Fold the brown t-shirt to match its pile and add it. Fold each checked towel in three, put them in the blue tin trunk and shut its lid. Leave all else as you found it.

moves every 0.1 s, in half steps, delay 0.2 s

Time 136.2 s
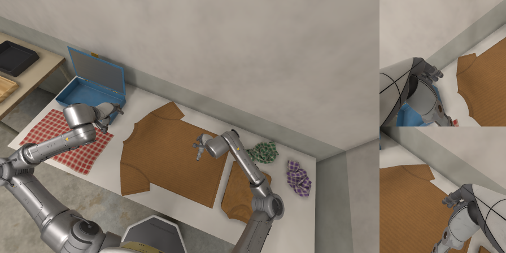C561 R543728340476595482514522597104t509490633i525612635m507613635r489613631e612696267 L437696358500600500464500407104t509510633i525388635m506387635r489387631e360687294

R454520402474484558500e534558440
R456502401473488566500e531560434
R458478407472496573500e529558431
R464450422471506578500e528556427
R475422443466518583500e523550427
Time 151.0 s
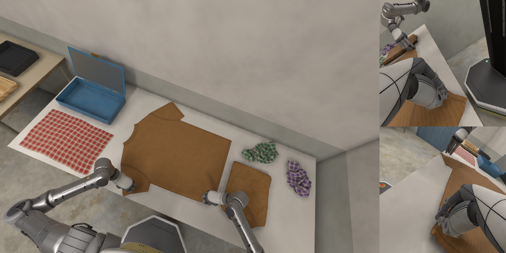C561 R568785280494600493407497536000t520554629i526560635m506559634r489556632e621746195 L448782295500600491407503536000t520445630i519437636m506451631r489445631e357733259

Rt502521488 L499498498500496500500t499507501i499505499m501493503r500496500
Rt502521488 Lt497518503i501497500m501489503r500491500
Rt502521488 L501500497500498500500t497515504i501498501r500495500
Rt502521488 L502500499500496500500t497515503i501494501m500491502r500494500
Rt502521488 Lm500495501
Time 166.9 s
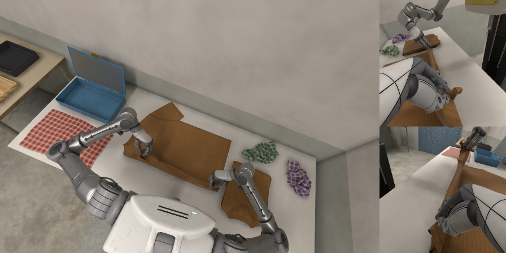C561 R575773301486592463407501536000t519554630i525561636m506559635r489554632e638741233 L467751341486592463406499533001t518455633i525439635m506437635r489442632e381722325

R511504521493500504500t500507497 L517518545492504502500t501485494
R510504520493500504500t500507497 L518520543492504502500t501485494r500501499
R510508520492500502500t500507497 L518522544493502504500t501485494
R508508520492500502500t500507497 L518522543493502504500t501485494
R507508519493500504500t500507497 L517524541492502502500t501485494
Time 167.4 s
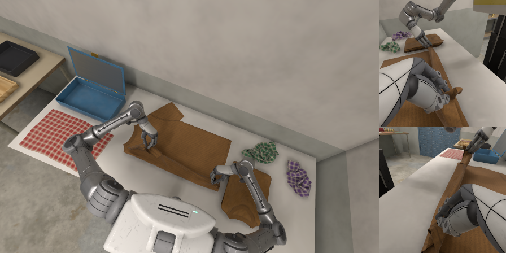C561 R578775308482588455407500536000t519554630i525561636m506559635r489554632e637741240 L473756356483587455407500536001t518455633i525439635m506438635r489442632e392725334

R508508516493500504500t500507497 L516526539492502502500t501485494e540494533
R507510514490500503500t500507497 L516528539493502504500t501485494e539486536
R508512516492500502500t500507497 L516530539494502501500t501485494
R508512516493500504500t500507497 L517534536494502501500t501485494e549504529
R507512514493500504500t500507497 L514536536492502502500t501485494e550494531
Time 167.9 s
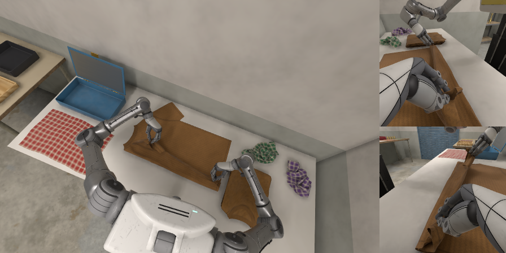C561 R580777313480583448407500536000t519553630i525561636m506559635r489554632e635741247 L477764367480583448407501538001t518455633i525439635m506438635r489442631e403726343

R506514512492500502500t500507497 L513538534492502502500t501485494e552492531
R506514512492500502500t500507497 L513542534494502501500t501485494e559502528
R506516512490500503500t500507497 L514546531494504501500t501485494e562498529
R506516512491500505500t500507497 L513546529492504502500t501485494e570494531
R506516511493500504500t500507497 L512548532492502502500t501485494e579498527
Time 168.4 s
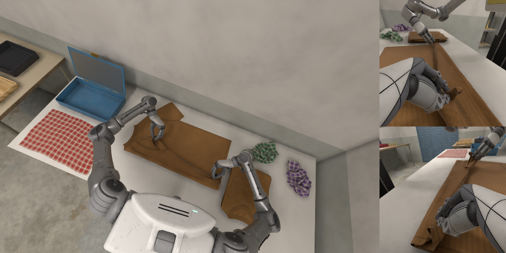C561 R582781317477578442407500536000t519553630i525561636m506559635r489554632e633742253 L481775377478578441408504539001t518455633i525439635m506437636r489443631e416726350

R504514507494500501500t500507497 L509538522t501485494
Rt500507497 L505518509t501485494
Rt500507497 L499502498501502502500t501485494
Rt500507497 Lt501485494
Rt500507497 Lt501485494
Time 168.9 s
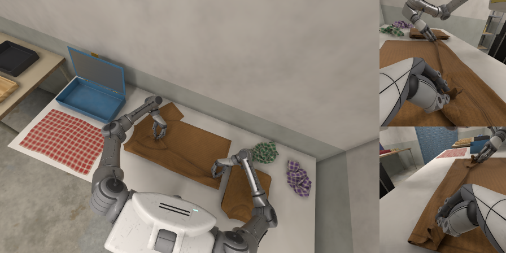C561 R583785319476574437407500536000t519553630i525561636m506559635r489554632e631742258 L483784383476574437409505540001t518455633i525439635m507437636r489443631e430726355

Rt500507497 Lt501485494
Rt500507497 Lt501485494
Rt500507497 L501496497t501485494
R498494492t500507497 L494484485504498498500t501485494
R495488487503500501500t500507497 L487468466506498499500t501485494
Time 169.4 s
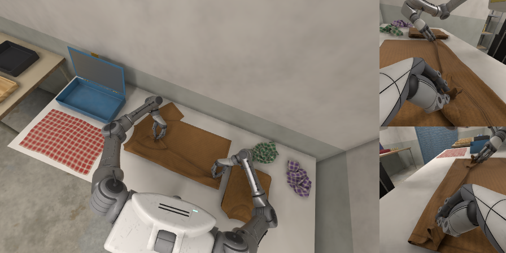C561 R583785319476574438407500536000t519553630i525561636m506559635r489554632e631742258 L483784382475574437409504541001t518455633i525439635m507437636r489443631e431726355

R493486481504500500500t500507497 L482460456506498499500t501485494
R493486481t500507497 L482460456505498497500t501485494
R494488483502498499500t500507497 L485464458505498497500t501485494
R494490485502498499500t500507497 L485466458504500498500t501485494
R496490484504500498500t500507497 L483466455504500498500t501485494
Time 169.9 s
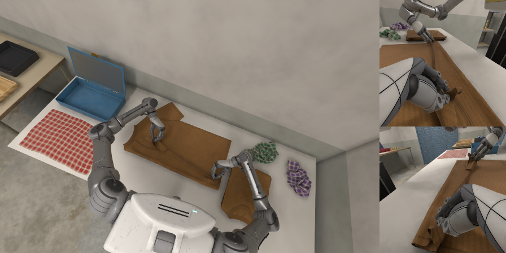C561 R582782316476576439407500536000t519553630i525561636m506559635r489554632e632742254 L480776374477578442408503540001t518455633i525439635m507437636r489443631e417724351

R495488482t500507497 L481464454506498499500t501485494
R494488480504500498500t500507497 L480464452506498499500t501485494
R493488481t500507497 L481466454505498497500t501485494
R494490485502500499500t500507497 L484474461505498497500t501485494
R498494488503500501500t500507497 L489480474t501485494
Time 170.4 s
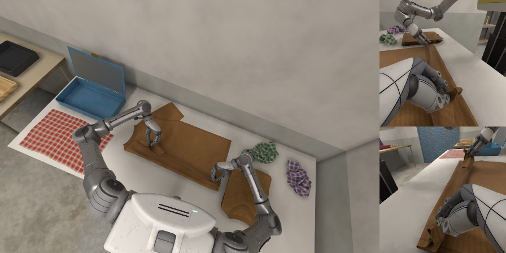C561 R581779312478578441407500536000t519553630i525561636m506559635r489554632e634742250 L475767362478581446408502540001t518455633i525439635m507437636r489443631e402721345

R502498495t500507497 L495494491t501485494
R503502501498500501500t500507497 L503508505496500502500t501485494
R504506507494500501500t500507497 L508524520492500502500t501485494
R506510511492500502500t500507497 L512534532490502503500t501485494
R506510512495500503500t500507497 L514540536490502503500t501485494
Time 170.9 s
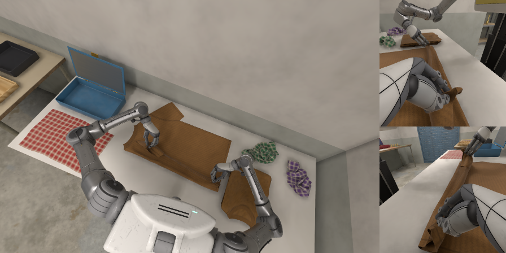C561 R580779311477578442407500536000t519553630i525561636m506559635r489554632e635742248 L474766359479582447408502539001t518455633i525439635m507437636r489443631e396719342

R506512512495500503500t500507497 L516542535490502503500t501485494
R506512511495500503500t500507497 L514542531490502503500t501485494
R504514512494500501500t500507497 L513542529490502503500t501485494
R504514512494500501500t500507497 L512544528492502502500t501485494
R506516511495500503500t500507497 L512544528494502501500t501485494
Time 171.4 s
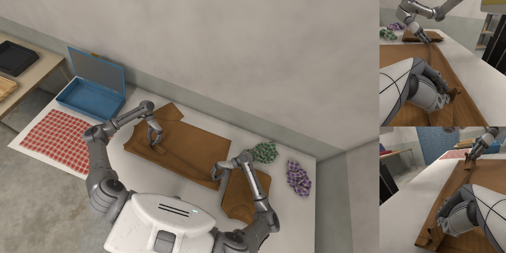C561 R582782314475574437407500536000t519553630i525561636m506559635r489554632e633742253 L477777369477575438408504540001t518455633i525439635m507437636r489443631e410725347

R503510505496500502500t500507497 L506530517496502502500t501485494
Rt500507497 L503510505t501485494
Rt500507497 Lt501485494
Rt500507497 Lt501485494
Rt500507497 Lt501485494
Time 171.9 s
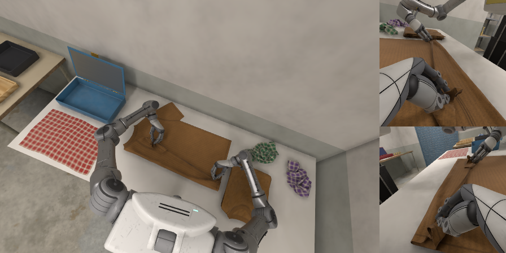C561 R583785316475571434407500536000t519553630i525561636m506559635r489554632e631743257 L479785374475572435409505541001t518455633i525439635m507437636r489443631e422729351

Rt500507497 Lt501485494
Rt500507497 Lt501485494
Rt500507497 Lt501485494
R498494496t500507497 L497486490502500499500t501485494
R497488490504500498500t500507497 L493464479506498499500t501485494e461482495
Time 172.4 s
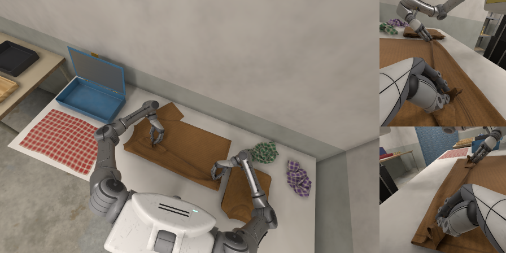C561 R583785316475571434407500536000t519553630i525561636m506559635r489554632e631743256 L479785374475572435409505541001t518455633i525439635m507437636r489443631e422729351

R494482485507500496500t500507497 L489450470510498497500t501485494
R494480483508500498500t500507497 L486446464512498496500t501485494
R492480484508500498500t500507497 L485448463512498496500t501485494
R494484483508500498500t500507497 L485452463512498496500t501485494
R493484481508500498500t500507497 L486454460510498497500t501485494
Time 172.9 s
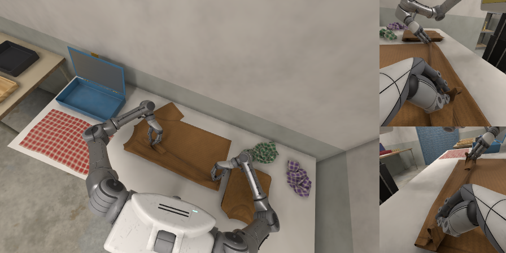C561 R581782314476574438407500536000t519553630i525561636m506559635r489554632e632742253 L477775368477577441408503540001t518455633i525439635m507437636r489443631e410724348

R493484481507500496500t500507497 L484454456510498497500t501485494
R493484479509500495500t500507497 L481454451512496496500t501485494
R492484475510500497500t500507497 L479454446513496495500t501485494
R490482472512500496500t500507497 L475452439516496496500t501485494
R489482470513500495500t500507497 L472452433516494496500t501485494
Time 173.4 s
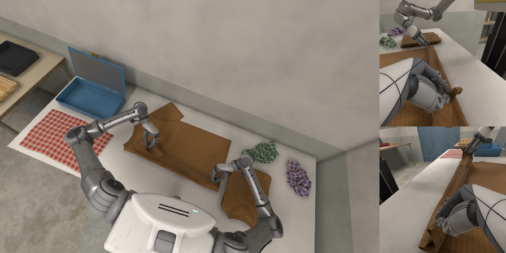C561 R580778310478579443407500536000t519553630i525561636m506559635r489554632e635741247 L473764358480584449408501539001t518455633i526439635m507437636r489443631e395717341

R488482468513500495500t500507497 L471456432516494496500t501485494
R489484470513500495500t500507497 L473460435513494495500t501485494
R492488475512500496500t500507497 L477468447512496496500t501485494
R495492482t500507497 L482476462508498498500t501485494
R499496494502500499500t500507497 L494490483t501485494
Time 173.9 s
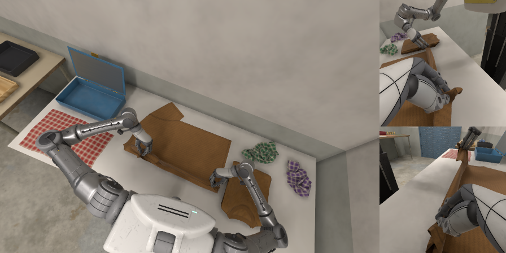C561 R577774302482587454407500536000t519553630i525561636m506559635r489554632e638740238 L466752341485592463406499534001t518455633i526439635m507437636r489443631e377704329

R501502502498500501500t500507497 L503504505496500500500t501485494
R506506511496500502500t500507497 L510518524492500502500t501485494
R506508517493500504500t500507497 L515528537490502503500t501485494
R508512520490500503500t500507497 L519536546488504504500t501485494
R511516521488500504500t500507497 L522542552486504503500t501485494
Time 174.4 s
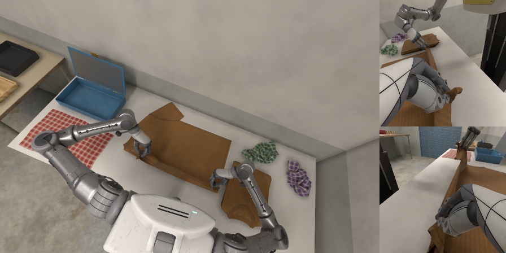C561 R577774302482587454407500536000t519553630i525561636m506559635r489554632e638740236 L466753341485591462406499534001t518455633i526439635m507437636r489443631e375702327

R512516523490500503500t500507497 L522544552486504503500t501485494
R512514523490500503500t500507497 L521542550487504505500t501485494
R508512520491500505500t500507497 L519542546488504504500t501485494
R506514517493500504500t500507497 L518540543490504503500t501485494
R507514514492500502500t500507497 L518542538490504503500t501485494
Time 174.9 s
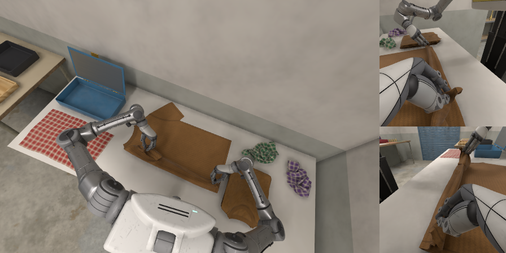C561 R580778309479581445407500536000t519553630i525561636m506559635r489554632e636741244 L471764354481585450407501537001t518455633i526439635m507437636r489443631e389715337

R506514517492500502500t500507497 L518542538490502503500t501485494
R506514517493500504500t500507497 L518544538490502503500t501485494
R508516516493500504500t500507497 L516546539492504502500t501485494
R508516516492500502500t500507497 L518550538492504502500t501485494
R506516515492500502500t500507497 L517550536490502503500t501485494
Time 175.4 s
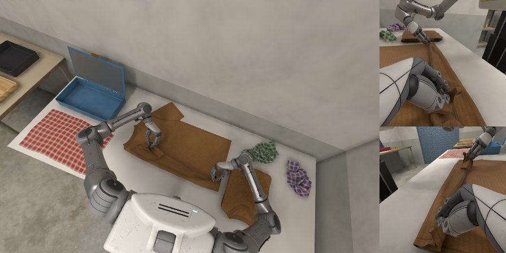C561 R581782313477576440407500536000t519553630i525561636m506559635r489554632e633742251 L475775364478579442408503539001t518455633i526439635m507437636r489443631e404724345

R504512512494500501500t500507497 L512536528492502502500t501485494
Rt500507497 L506516511t501485494
R499498498500500500500t500507497 Lt501485494
Rt500507497 L498496496504500500500t501485494
Rt500507497 Lt501485494
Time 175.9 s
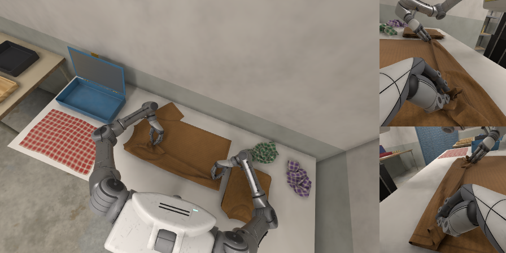C561 R583785316475572435407500536000t519553630i525561636m506559635r489554632e631743256 L479785372476574437409505541001t518455633i526439635m507437636r489443631e419729349

Rt500507497 Lt501485494
Rt500507497 L503500501t501485494
R502500499t500507497 L506498512t501485494
R501500502t500507497 L512496523t501485494
R502498504t500507497 L514496527t501485494
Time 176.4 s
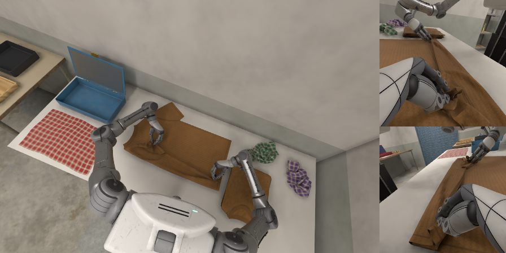C561 R583785316475572435407500536000t519553630i525561636m506559635r489554632e631743256 L479785373476575438409505541001t518455633i526439635m507437636r489443631e418729349

Rt500507497 L512498523t501487495i498510496
R503498501t499502499i498491497m500496498r500502500 L507498514t500490497i498508498m500505498
Rt498493502i499496498m500500499r500505500 L504498507t500491497m500504498
R500498500t497486504i499501500m500504500r500508500 L502498504500500500500t500495498i499505498m500503498r500499500
Rt497486505m500503500 L502498504t499501500i500501499m500501499r500496500
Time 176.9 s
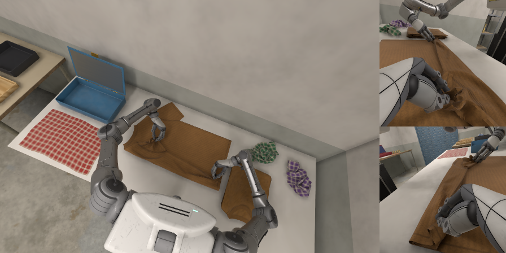C561 R583785317475572435407500536000t519553630i525561636m506559635r489555632e631742257 L482785379476574438409505541001t518455633i525439636m507437636r489443631e426728353

Rt497484504i500504500m501505500r500506500 L502498504t499507501i500497500m500498500r500492500
R500498500t499495501i500502500m500502500r500502500 L501498502i500498500m500499500r500494500
R501498502t499496500i500504500m500504500r500505500 L501498502t498509501i500494500m500496500r500494500
Rt500501499i500501500m500501500r500501500 L501500502t499503501i500498500m500499500r500498500
R501498502t500498499i500504500m500503500r500504500 L502498504t499504500i500496500m500496500r500496500
